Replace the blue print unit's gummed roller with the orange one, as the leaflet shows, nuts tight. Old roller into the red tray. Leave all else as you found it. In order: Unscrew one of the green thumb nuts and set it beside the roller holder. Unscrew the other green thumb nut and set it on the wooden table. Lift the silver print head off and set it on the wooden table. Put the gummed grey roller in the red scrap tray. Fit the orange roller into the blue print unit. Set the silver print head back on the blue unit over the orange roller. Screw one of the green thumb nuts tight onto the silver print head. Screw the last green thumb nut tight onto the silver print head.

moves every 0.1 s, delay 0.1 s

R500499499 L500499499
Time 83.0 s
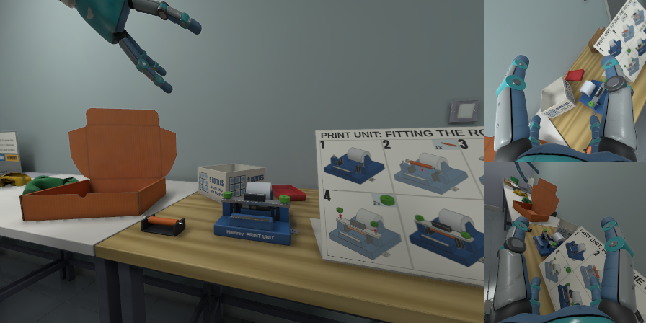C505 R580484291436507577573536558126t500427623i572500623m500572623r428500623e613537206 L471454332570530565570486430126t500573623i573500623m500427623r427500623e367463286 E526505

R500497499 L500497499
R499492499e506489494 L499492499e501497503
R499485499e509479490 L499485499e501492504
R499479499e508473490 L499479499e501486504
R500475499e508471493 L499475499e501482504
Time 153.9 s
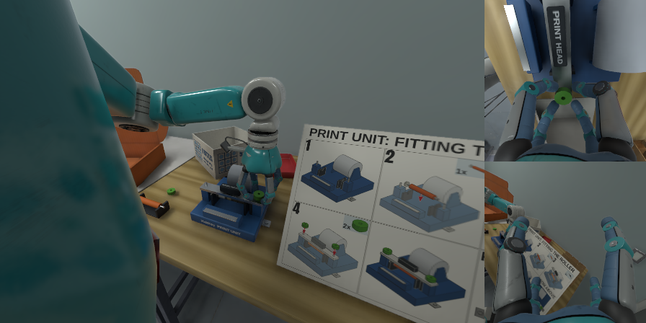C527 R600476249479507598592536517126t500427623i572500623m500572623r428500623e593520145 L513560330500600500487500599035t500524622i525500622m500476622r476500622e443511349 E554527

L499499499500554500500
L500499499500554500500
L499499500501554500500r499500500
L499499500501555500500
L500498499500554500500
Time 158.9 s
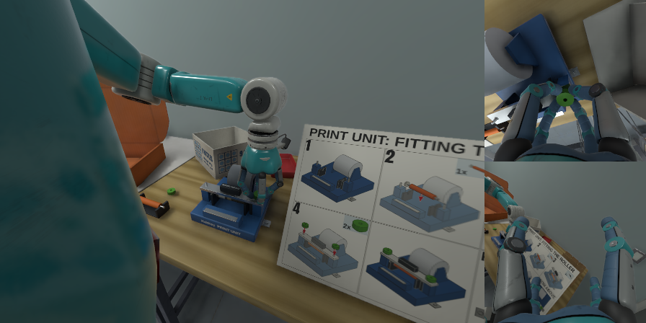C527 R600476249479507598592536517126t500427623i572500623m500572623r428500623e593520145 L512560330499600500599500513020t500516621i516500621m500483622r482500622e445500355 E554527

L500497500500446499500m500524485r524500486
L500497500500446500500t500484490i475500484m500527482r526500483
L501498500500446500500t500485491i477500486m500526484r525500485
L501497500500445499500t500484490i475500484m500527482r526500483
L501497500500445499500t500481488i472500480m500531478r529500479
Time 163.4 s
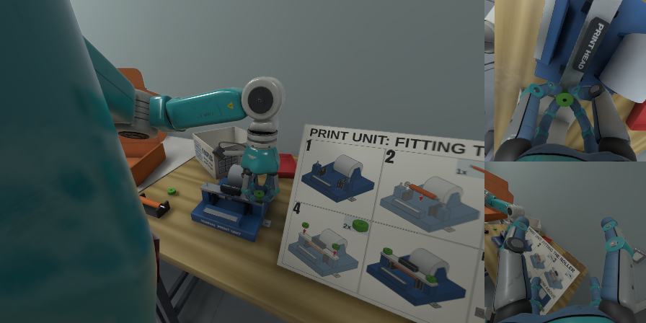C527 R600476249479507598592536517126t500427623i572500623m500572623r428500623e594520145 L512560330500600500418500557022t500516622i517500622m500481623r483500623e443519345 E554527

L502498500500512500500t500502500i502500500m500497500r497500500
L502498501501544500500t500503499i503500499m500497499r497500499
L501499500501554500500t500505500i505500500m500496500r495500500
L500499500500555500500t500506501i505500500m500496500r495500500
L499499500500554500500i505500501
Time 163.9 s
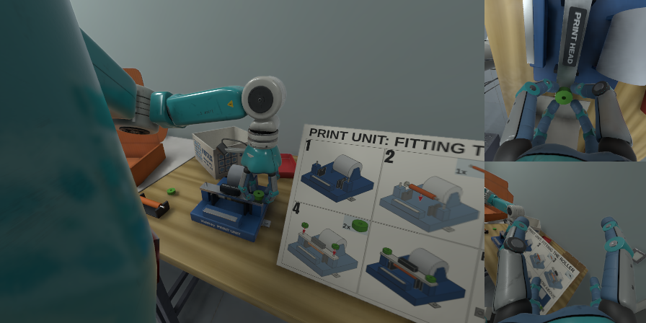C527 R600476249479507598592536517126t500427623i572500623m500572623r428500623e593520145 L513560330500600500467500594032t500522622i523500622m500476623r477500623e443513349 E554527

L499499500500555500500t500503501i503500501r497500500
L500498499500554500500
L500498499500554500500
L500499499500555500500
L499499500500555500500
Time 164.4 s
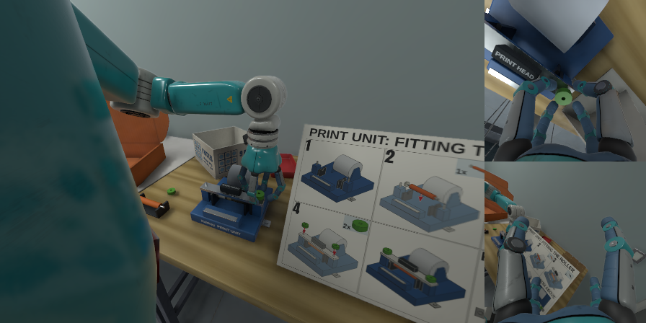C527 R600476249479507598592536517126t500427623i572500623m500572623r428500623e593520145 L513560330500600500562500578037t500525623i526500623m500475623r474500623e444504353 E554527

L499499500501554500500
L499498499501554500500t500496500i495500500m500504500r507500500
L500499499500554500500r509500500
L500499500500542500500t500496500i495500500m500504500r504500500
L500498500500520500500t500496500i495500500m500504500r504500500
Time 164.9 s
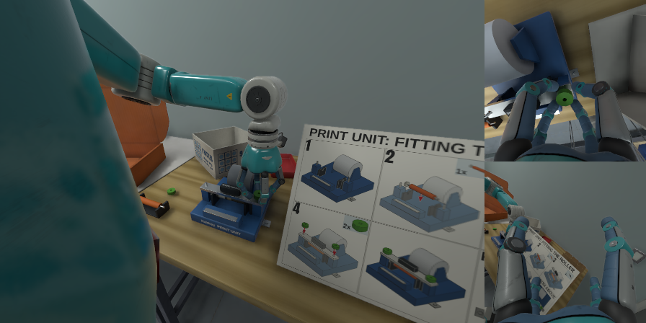C527 R600476249479507598592536517126t500427623i572500623m500572623r428500623e593520145 L513560330500600500600500496030t500521623i522500623m500478623r480500623e445498355 E554527

L499499500500506500500t500496500i495500500m500504500r499500500
L499499500t500500501i499500500m500501500r501500500
Lt500494497i489500495m500512495r512500495
L499498500500489500500t500485491i478500486m500524486r525500486
L500498500500471500500t500480487i471500479m500530479r531500478
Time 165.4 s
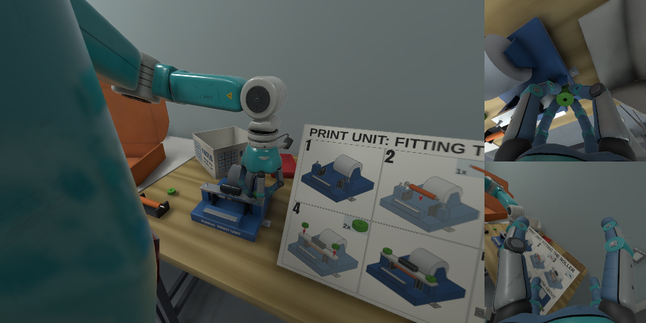C527 R600476249479507598592536517126t500427623i572500623m500572623r428500623e593520145 L512560330500600500600500497021t500516621i515500622m500482622r482500623e445498355 E554527

L500497500500459500500t500488493i480500488m500522487r524500486
L500496499500455500500m500523486r525500485
L500496499500454500500t500487492i478500486m500526484r527500483
L500496499500454499500t500484490i474500482m500529480r531500479
L500495499500454499500t500481488i471500478m500533476r533500475
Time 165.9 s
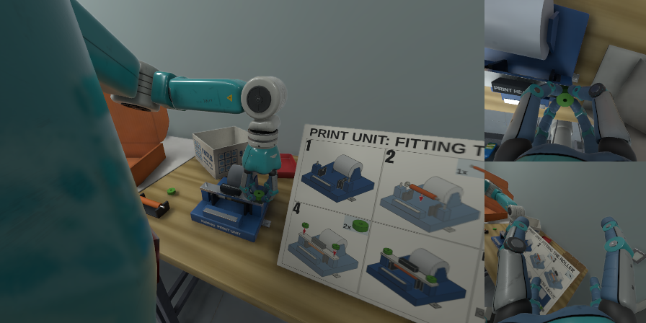C527 R600476249479507598592536517126t500427623i572500623m500572623r428500623e593520145 L512560330500600500571500570019t500515621i515500621m500482622r482500622e444504353 E554527

L501495499500454500500t500479486i468500475m500535473r536500472
L501495499500464500500
L502495498500483499500t500480487i469500476
Lt500481488r535499473
Li470499477m500534474
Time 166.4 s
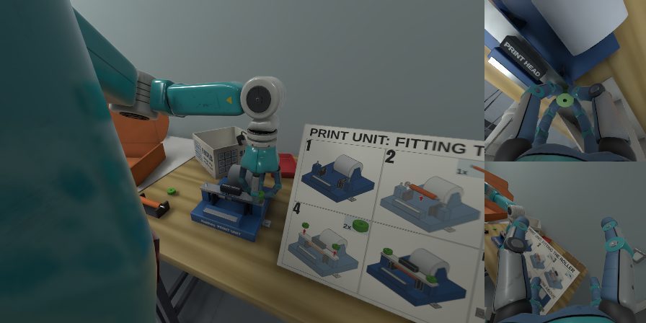C527 R600476249479507598592536517126t500427623i572500623m500572623r428500623e594520145 L512560330500600500529501596019t500514621i514500621m500482622r482500622e443507351 E554527

hold
L502495499501489500500t500482488i471499478m500533475r534499474
L502495499500467500500
L502495499500452499500
L502495499500448499500i471499479m499533476r534499475
L503495499501447499500
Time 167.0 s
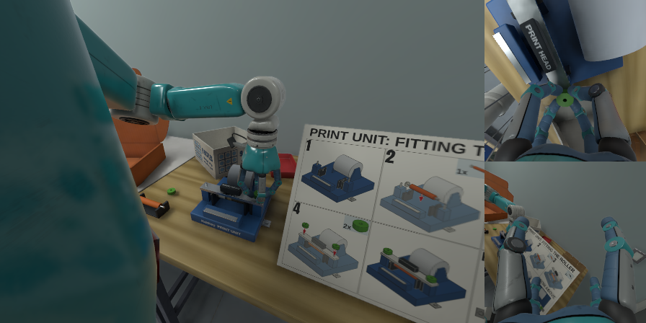C527 R600476249479507598592536517126t500427623i572500623m500572623r428500623e594520145 L512560330499600500479500598019t500514621i514500621m500482622r482500622e443512349 E554527

L503495500501446499500i471499478r534499474
L503495500500458499500i471499479m499533476r534499475
L503495501500479499500t500483489i471499479m499533476r533499475
L503495501i471499479m499533476r533499475
Li471498479m499533476r533498475
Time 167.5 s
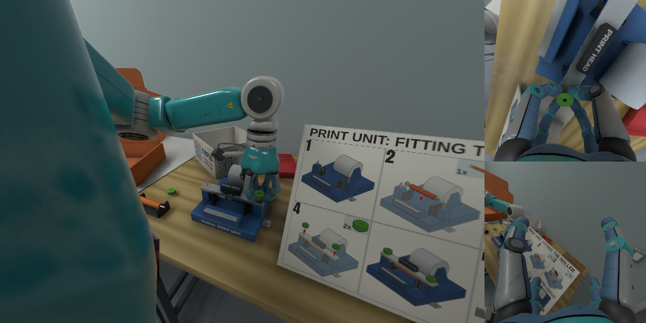C527 R600476249479507598592536517126t500427623i572500623m500572623r428500623e594520145 L512560329499600499422500562019t500514621i515500621m500482622r483500622e443517345 E554527

Li471498479m499533476r533498475
L503495501501493499500t500491495i484499491m500519490r519499490
L503496501501479499500t500501500i499500500m500501500r501500500
L503496501500488499500t500501500i501500500m500499500r499500500
L503497501500519500500t500502500i502500500m500498500r498500500
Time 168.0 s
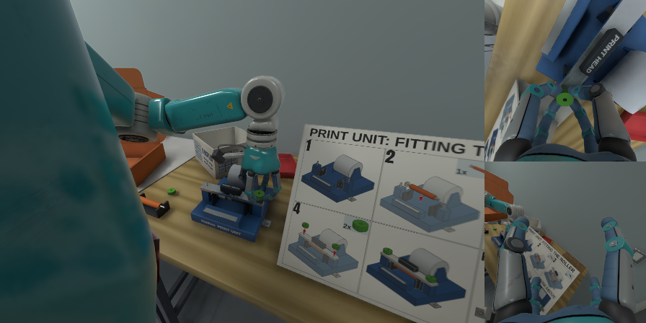C527 R600476249479507598592536517126t500427623i572500623m500572623r428500623e594520145 L512559329500600500412500548022t500517622i517500622m500481623r481500623e443519344 E554527

L502498501501543500500t500502499i502500499m500497499r497500499
L501499500500551500500t500504500i504500499m500495500r495500500
L500499500500552500500t500506501i505500500r495500501
L499500500500552500500i506500501m500497501r496500501
L499500500500553500500i503500501m500498501
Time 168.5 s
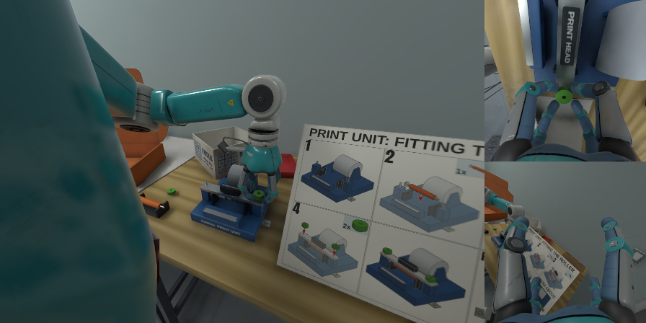C527 R600476249479507598592536517126t500427623i572500623m500572623r428500623e593520145 L513559330500600500473500596033t500523622i523500622m500476622r477500623e443511350 E554527

L499499499500552500500t500502501
L499499499501552500500r499500500
L500498499500552500500
L500498500500552500500t500495500i495500500m500505500r505500500
L499499500500552500500t500495500r505500500
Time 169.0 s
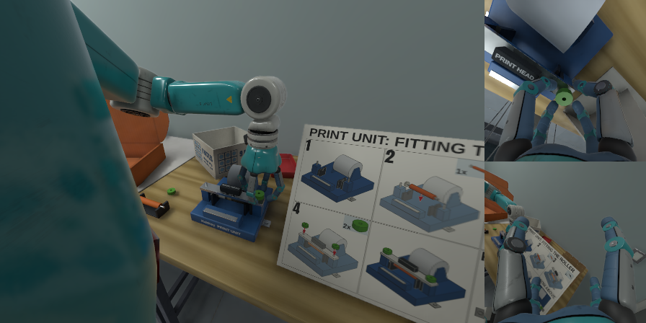C527 R600476249479507598592536517126t500427623i572500623m500572623r428500623e593520145 L513559330500600500564500577037t500525623i525500623m500475623r475500623e444503353 E554527

L499499500500540500500t500495500i495500500m500505500r505500500
L499499499500520500500t500495500i495500500m500505500r505500500
Lt500496499i494500498m500506498r506500498
Lt500487493i480500489m500521489r520500489
Lt500485491i477500486m500525485r524500486
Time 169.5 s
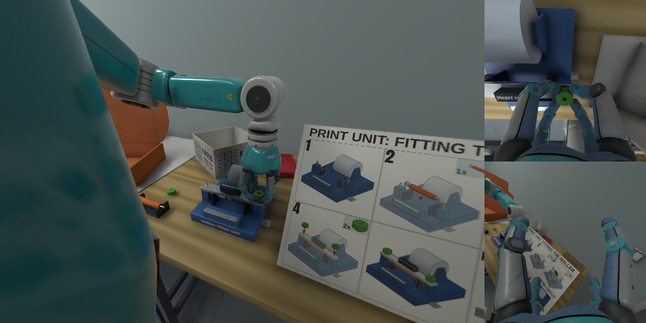C527 R600476249479507598592536517126t500427623i572500623m500572623r428500623e593520145 L512560330500600500592500540023t500517623i518500623m500481623r482500623e444501354 E554527

L500498500500488500500t500485491i477500486m500526484r524500485
L500497500500467500500t500482488i473500481m500530479r529500480
L500496500500452500500t500480487i470500479m500532477r531500478
L500496500500447500500i470500478m500533476r531500477
L500496500501446500500t500479486i469500477m500533475r532500476
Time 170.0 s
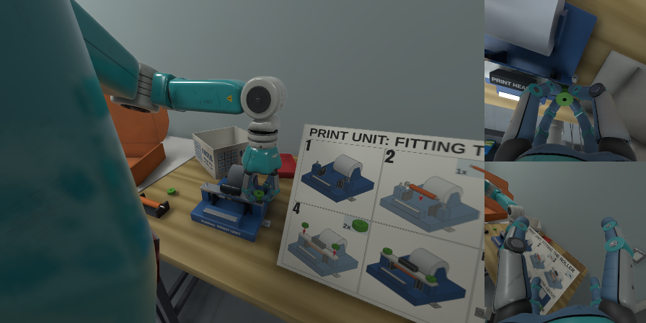C527 R600476249479507598592536517126t500427623i572500623m500572623r428500623e593520145 L512560330500600499560501580019t500515621i516500621m500483622r484500622e444505353 E554527

L500498500500446500500
L500498500500458500500m500533475
L500498500500478500500
hold
hold
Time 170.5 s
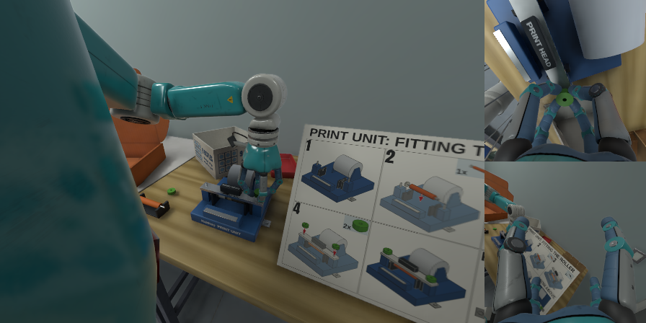C527 R600476249479507598592536517126t500427623i572500623m500572623r428500623e593520145 L512559330500600500495500600019t500515621i516500621m500483622r484500621e443509351 E554527

hold
L500490500
L499480500
L495473501
L489472503500499500500
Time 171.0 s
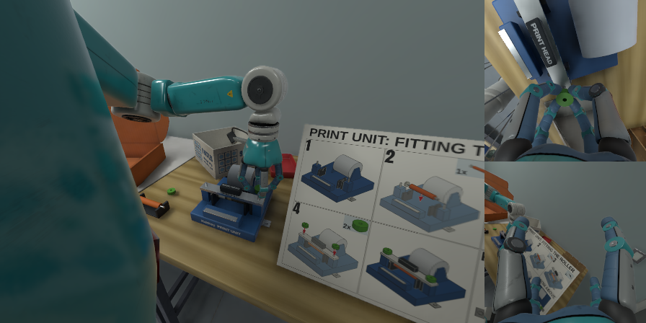C527 R600476249479507598592536517126t500427623i572500623m500572623r428500623e593520145 L512554330500600500495500600019t500515621i516500621m500483622r484500621e443506352 E554527

L475478509500498500500
L462485514500497500500
L454491517500496500500
L453495518500496500500
L452498518500496500500
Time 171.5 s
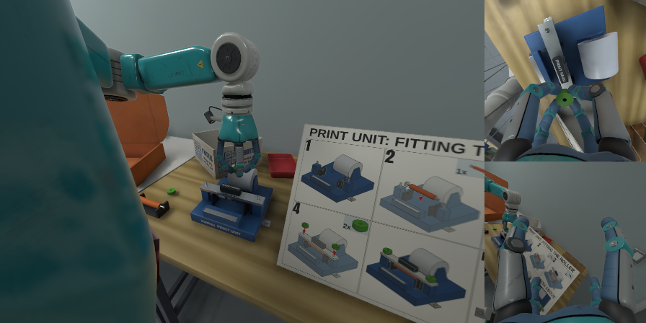C527 R600476249479507598592536517126t500427623i572500623m500572623r428500623e593520145 L495545337500600500490500599019t500515621i516500621m500483622r484500621e421491351 E554527

L453501518500496500500i468500476m500534474r532500475
L458504516500496500500
L464506514500497501500e484438488
L467509512500497501500e506423492
L467515513500497500500e522428495
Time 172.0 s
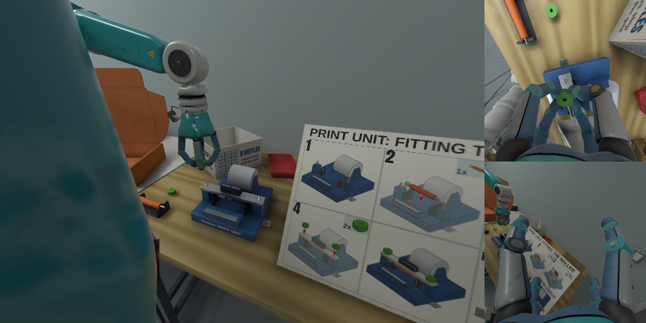C527 R600476249479507598592536517126t500427623i572500623m500572623r428500623e594520145 L473547346500600500483500599019t500515621i516500621m500483622r484500621e409458344 E554527

L468522513500497500500
L475527510
L483529506500498499500
L491528503
L496526501
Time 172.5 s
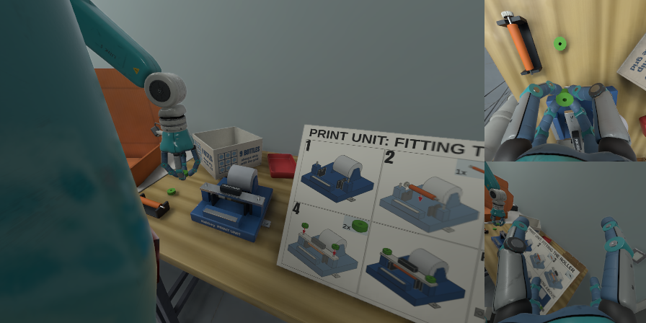C527 R600476249479507598592536517126t500427623i572500623m500572623r428500623e594520145 L460561350500600500478501598019t500515621i516500621m500483622r484500621e406461343 E554527

L500525500
L500525501
L500524500
L500523500
L500518500
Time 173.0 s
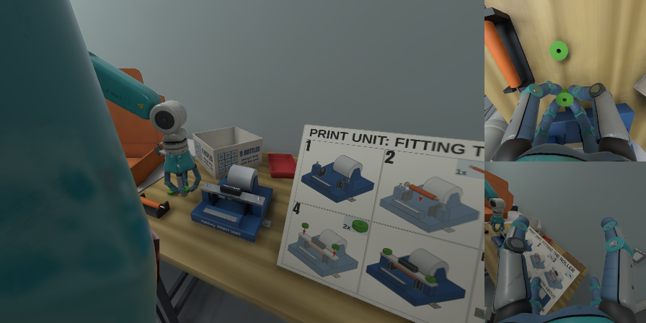C527 R600476249479507598592536517126t500427623i572500623m500572623r428500623e593520145 L460575351500600500479500598019t500515621i516500621m500483622r484500621e401481341 E554527

L500511499
L499505499
hold
hold
Lt500480487i469500477m500533475r532500476
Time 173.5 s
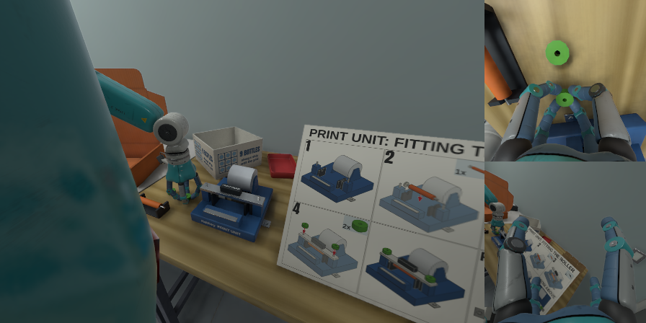C527 R600476249479507598592536517126t500427623i572500623m500572623r428500623e593520145 L460579351500600500479500598019t500515621i516500621m500483622r484500621e401484340 E554527

Lt500490495i483500491m500518491r517500491
L499500500t500501500i499500500m500501500r501500500
Lt500502500i501500500m500499500r499500500
L499500500i502500500m500498500r499500500
hold
Li500500499
Lt500508500i508500500m500492500r492500500
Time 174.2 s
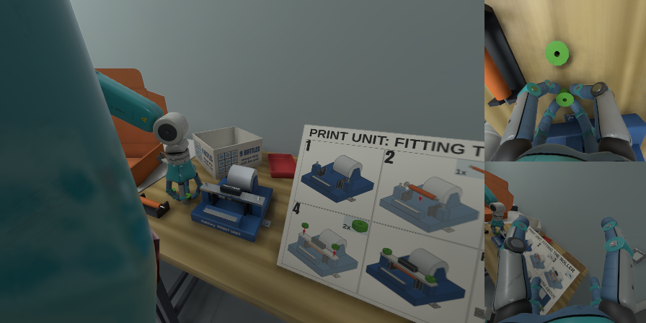C527 R600476249479507598592536517126t500427623i572500623m500572623r428500623e593520145 L460579351500600500479500598024t500518621i519500622m500481622r481500622e401484340 E554527

L499498499t500512501i510500501m500489501r489500500
L500492499t500510502m500488502r488500501
L500484500t500504501i505500501r493500501
L500475500t500500501i502500501m500499501r498500501
L500468500r501500501
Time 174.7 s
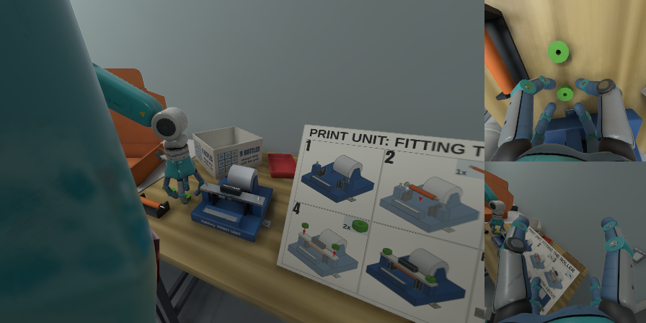C527 R600476249479507598592536517126t500427623i572500623m500572623r428500623e593520145 L460574351500600500479500598046t500529623i529500623m500469624r470500623e401478341 E554527

L500464499
L500462499r501500500
L505461497
L512459494500499500500e551424502
L511469495e534451496
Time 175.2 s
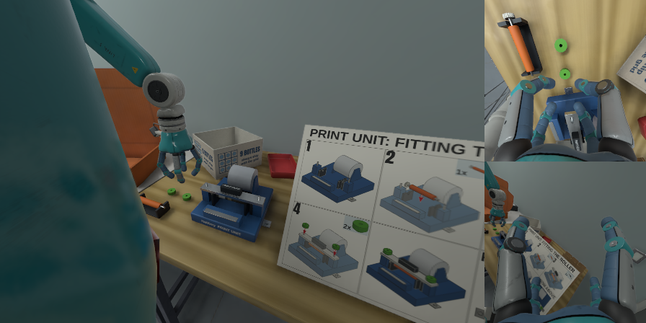C527 R600476249479507598592536517126t500427623i572500623m500572623r428500623e593520145 L462554350500600500478500598044t500528623i529500623m500471624r471500623e417444344 E554527

L504484499500499500500e505486495
L499496500e491506499
Le489510500
Le490509500
L505496497500499500500t500499500i498500500m500503499r502500500
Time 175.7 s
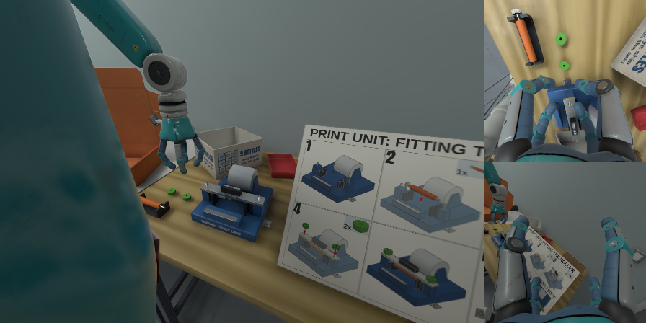C527 R600476249479507598592536517126t500427623i572500623m500572623r428500623e593520145 L463550349500600500477500597044t500528623i529500623m500471624r471500623e415442342 E554527

L519487491500497500500t500494498i492500498m500509497r508500498
L533482486500494500500t500499500i498500500m500503500r502500500
L541485484500493500500m500499500e484575515
L542493484500493500500m500497501e503586519
L544501483500494500500e523587518
